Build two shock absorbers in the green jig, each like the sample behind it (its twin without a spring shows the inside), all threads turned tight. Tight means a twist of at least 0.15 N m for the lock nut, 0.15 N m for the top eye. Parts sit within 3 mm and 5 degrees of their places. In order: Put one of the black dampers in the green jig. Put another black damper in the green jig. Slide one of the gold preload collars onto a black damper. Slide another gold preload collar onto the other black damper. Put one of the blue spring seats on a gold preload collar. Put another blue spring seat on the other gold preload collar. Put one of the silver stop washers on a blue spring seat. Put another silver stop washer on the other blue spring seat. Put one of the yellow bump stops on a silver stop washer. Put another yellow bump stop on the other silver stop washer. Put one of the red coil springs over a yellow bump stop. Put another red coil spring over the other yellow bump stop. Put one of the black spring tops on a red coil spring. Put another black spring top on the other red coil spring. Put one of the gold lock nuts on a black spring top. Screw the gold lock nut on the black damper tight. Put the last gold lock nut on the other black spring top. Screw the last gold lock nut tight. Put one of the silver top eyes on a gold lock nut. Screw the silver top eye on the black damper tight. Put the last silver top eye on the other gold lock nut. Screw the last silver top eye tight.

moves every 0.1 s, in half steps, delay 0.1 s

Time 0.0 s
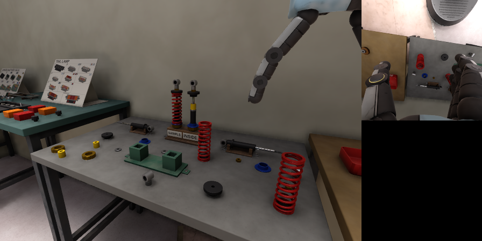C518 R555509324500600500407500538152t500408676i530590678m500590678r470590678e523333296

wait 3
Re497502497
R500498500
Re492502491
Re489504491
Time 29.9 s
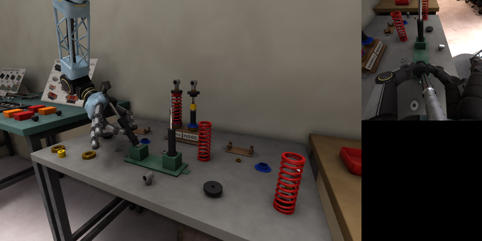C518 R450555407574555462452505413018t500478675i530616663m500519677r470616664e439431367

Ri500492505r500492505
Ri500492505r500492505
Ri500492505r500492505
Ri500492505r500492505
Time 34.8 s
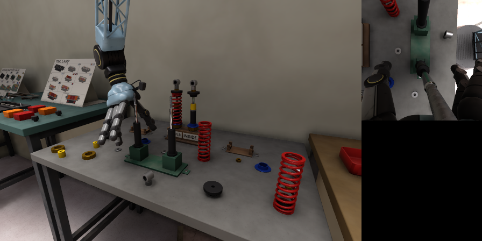C518 R461556404532592477451495413151t500411676i530625657m500586678r470623658e475410347

R487458510t500510500m500490500
R486466508501502501500t500508499m500490499
R477476508503502503500t500507499m500490500
R463484510504504507500t500506499m500489500
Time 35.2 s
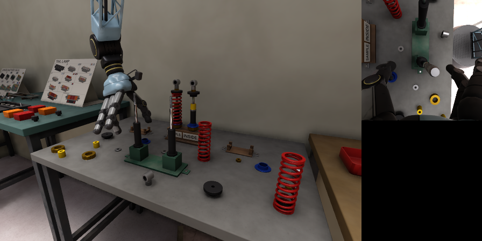C518 R458548406532592477451495413126t500423677i530625657m500573678r470623658e473407344

R446494513507506513500t500507500m500489500
R429504515509508519500t500508500m500488500e508506500
R418514515514512523500t500508500m500489500
R415520515516512526500t500509500m500489500
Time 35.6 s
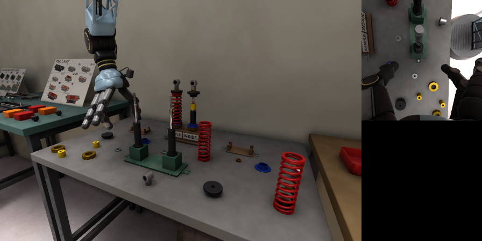C518 R446547408523595481448495415106t500430676i530625657m500559678r470623658e472406344

R415522512516512529500t500509500m500488497
R415524512518514530500t500509500m500488492
R415526512522516532500t500509500m500488487
R412526512525516532500t500509500m500495493
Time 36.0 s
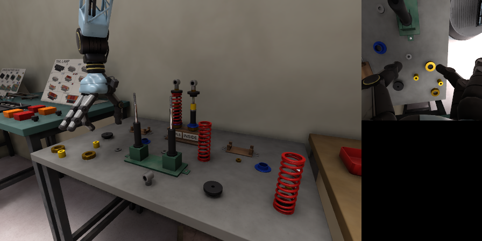C518 R427551412503600491440494420081t500440676i530625657m500544675r470623658e474408345

R413528511523514530500t500509500m500497493
R413528511523514530500t500510496m500497494
R413528511525514529500t500511490
R415528509526514528500t500511486
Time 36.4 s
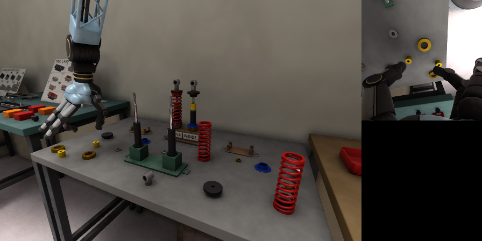C518 R408557415482598509433494426063t500450676i530625657m500536664r470623658e474409346

R419526508522512523500t500510489m500498498r500501499
R435522507517508517500t500510499i500496504m500489496r500499501
R446520504515506513500t500498500i500501500m500501500r500501499
R450520503514506512500t500499496r500502498
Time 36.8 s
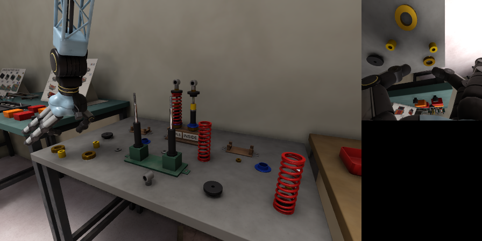C518 R391563418468591525427494432045t500464663i530624657m500532660r470623659e461408349

R448520506512506510500t500498495
R452522507511506509500t500499497
R462522506510504507500t500499499r500503497
R476520504507502504500
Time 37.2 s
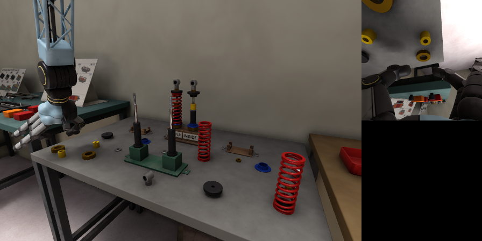C518 R380567419463586535425494435048t500463659i530624658m500535661r470622659e441407352

R490514501
hold
hold
hold
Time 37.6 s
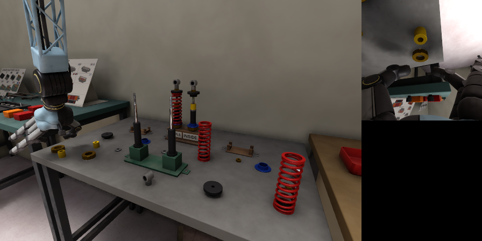C518 R376570420461584538424494435049t500463659i530624658m500535661r470622659e434409353

R497512503501500501500
R497526506
R498540507
R501544504e494536525
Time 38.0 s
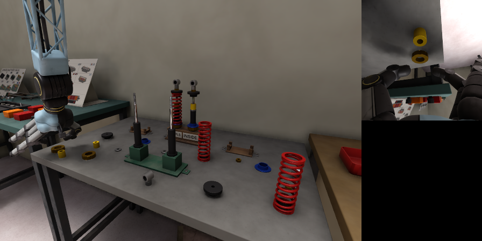C518 R376573421461584538424494435049t500463659i530624658m500535661r470622659e432411354

R500538500e495530521
R500524500t500502499m500498499r500502498e493518513
R499512499t500505499m500495499e493510507
R500504500t500509499m500491499e496504501
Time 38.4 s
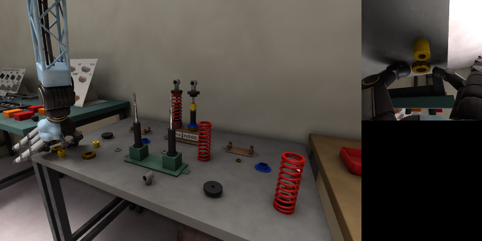C518 R376581421461583538424494435049t500463659i530624658m500535661r470622659e431417359

Rt500511500m500490500r500503497e497502500
Rt500502500m500500501
Rt500503498i500499500m500496498r500503498
Rt500504497i500496504m500492496r500499501
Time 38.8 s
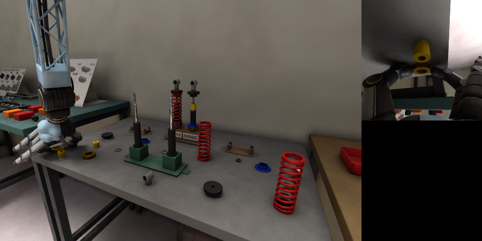C518 R376581421461583539424494435039t500468659i530624658m500531661r470621660e431417359

Rt500506497i500492507m500489495r500494505
Ri500492506r500492506
Rt500507497i500491507r500491507
Ri500493505r500493505
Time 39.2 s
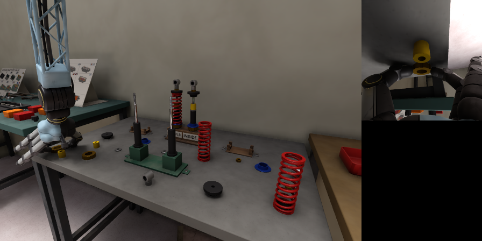C518 R376581421461583538424494435039t500468658i530617664m500530660r470617664e431417359

R500496500i500493505r500492505
R500492500i500496503r500493504
R501490499i500497502r500494504
R501488499i500499500r500493504
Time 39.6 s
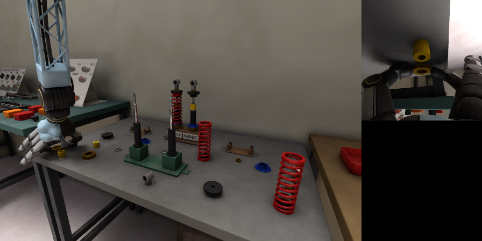C518 R376581421461583539424494435039t500468658i530608670m500530660r470607670e431417359

R503482500
R506470500499502501500r500497501
R516458496499506501500r500497501
R538440491500512500500
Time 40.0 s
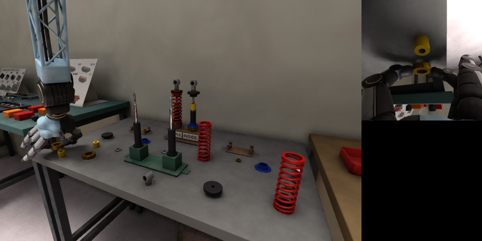C518 R376577421461584538424494435039t500468658i530602674m500530660r470600674e433414357

R560424485500516500500r500496502
R575416481500522500500r500496502
R585416480500526500500
R584416478500528500500
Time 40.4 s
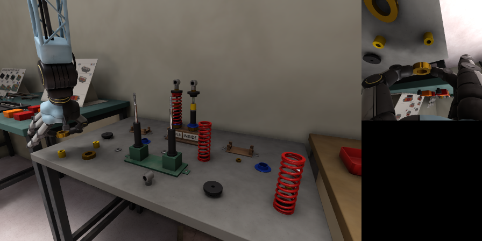C518 R388562418465583543417494445039t500468658i530601674m500530660r470597675e437400346

R587416478500530500500
R590418478499532499500
R591420480499534499500
R591422480500534500500
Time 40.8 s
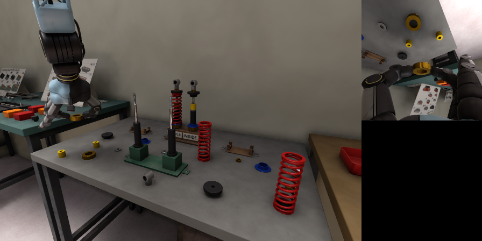C518 R407544414476583550407494465039t500468658i530601674m500530660r470595676e441384328

R593424478500532500500
R595428476499532499500
R598430478499532499500
R601436479499530499500
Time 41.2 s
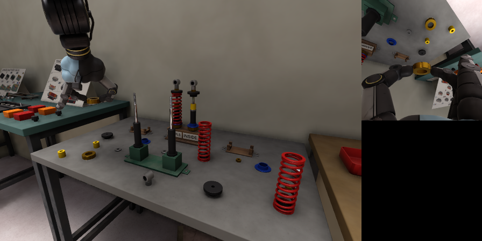C518 R428527409488583554401493489039t500468658i530601674m500530660r470595676e444373309

R604444476499528499500
R600458477500524500500
R591472480500518500500
R571494485500514500500
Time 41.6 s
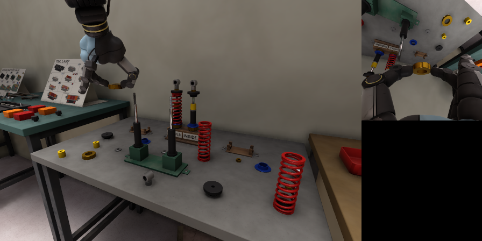C518 R449515404499583555401493509039t500468658i530601674m500530660r470595676e449367294

R548510490499510499500
R523512495
R509506497
hold
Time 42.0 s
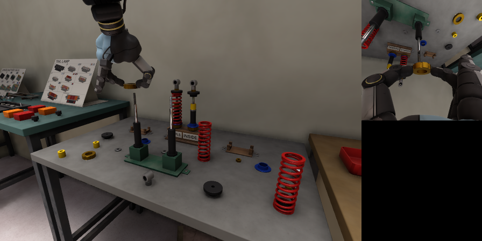C518 R461516401504584555402493516039t500468658i530601674m500530660r470595676e452367292

hold
hold
hold
R506518503
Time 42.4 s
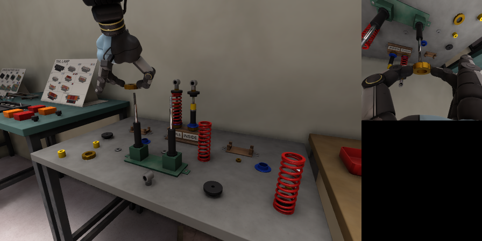C518 R461516401504584555402494517039t500468658i530601674m500530660r470595676e452367293

R508540506
R506568506
R503584503e492534585
R500592500e495542590
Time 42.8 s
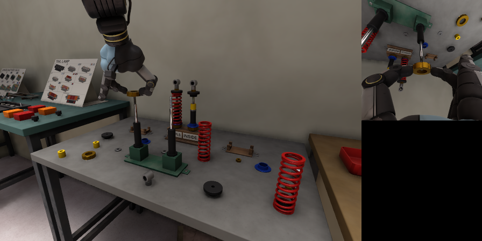C518 R462524402504584554402494516039t500468658i530601674m500530660r470595676e451370301

R503588500e494544586
R500566497e493536565
R500544497e495526544
R500528497e496518528
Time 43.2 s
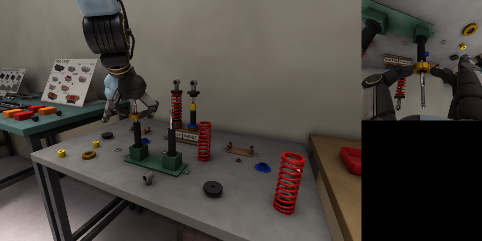C518 R462542402504584554402494517039t500468658i530601674m500530660r470595676e450379319

R500528500e498518527
R499542501e499528540
R500560500e501542557
R500572500e500552566
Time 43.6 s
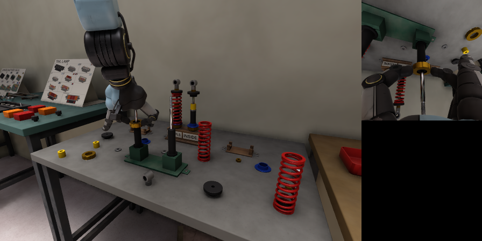C518 R462550402504584555402494517039t500468658i530601674m500530660r470595676e450383326

R500574497e500556566
R500556497e500544550
R499534499501500501500e501528530
hold
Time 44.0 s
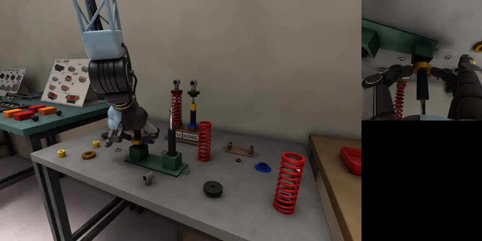C518 R462565402504584554402494517039t500468658i530601674m500530660r470595676e450394339

R500504500
hold
hold
R501498499500498500500t500505498i500505497m500492497
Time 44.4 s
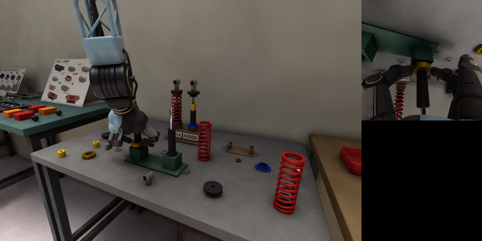C518 R462566402504583555402493516039t500468658i530601674m500530660r470595676e450396341

R501498499500494500500t500502499i500502499m500497499
Rt500499500i500501500m500501500
R500498497i500499500
R498488483500504500500t500498500m500501500
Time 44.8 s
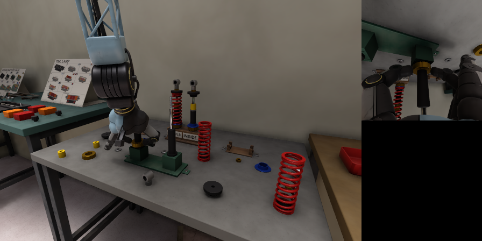C518 R462566402502583555401494514039t500468658i530603674m500531660r470595676e451396340

R497476467500506500500t500498500m500502500
R497470462t500496500i500511493m500504500r500513493
R495474463i500516489m500503500r500517491
R485482467i500516489r500521487
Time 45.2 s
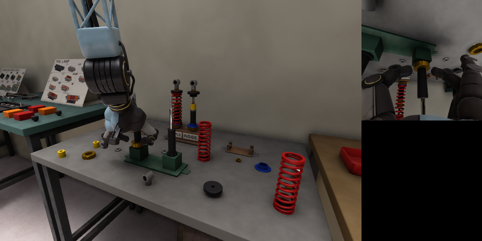C518 R462562396504583555402493516043t500466658i530603673m500533660r470598675e450391336

R468486475i500514490r500514490
R448488492i500509493
R435486510i500505495r500505496
R434486518500492500500r500505496
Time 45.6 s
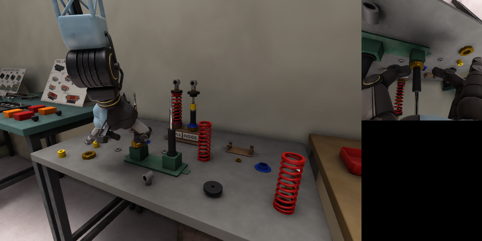C518 R455559391504583555402493516047t500464658i530622660m500534660r470616665e444388332

R439486522500480500500i500503498r500505496
R431488529500462500500i500503497r500505496
R416492539500444500500i500505496r500505496
R413506539500436500500i500502498
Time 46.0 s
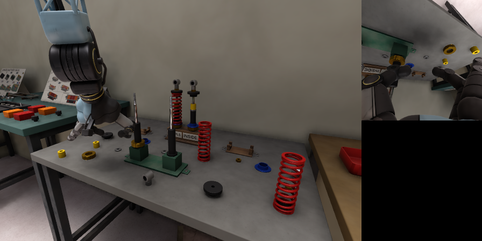C518 R440556396496583555400494502047t500464658i530622659m500534660r470621661e439386330

R418520539501434501500e581534530
R424538536500436503500e594554546
R433556531500440503500e593570560
R451558521500454503500
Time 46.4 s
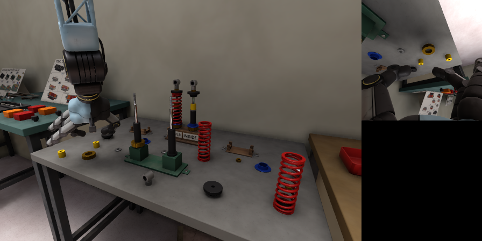C518 R422560404472584547410495456047t500464658i530624657m500534660r470624657e452392337

R474550511500470503500t500499500
R491530503501484501500
hold
hold
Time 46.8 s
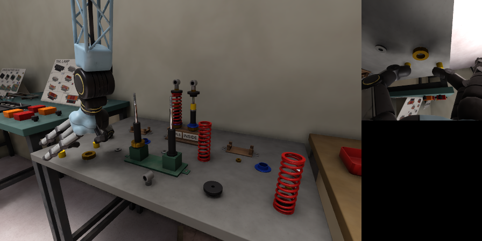C518 R414570407461584538424495435048t500463658i530624657m500534660r470625657e462404346

hold
R500514500
R499528501499500501500
R500542503
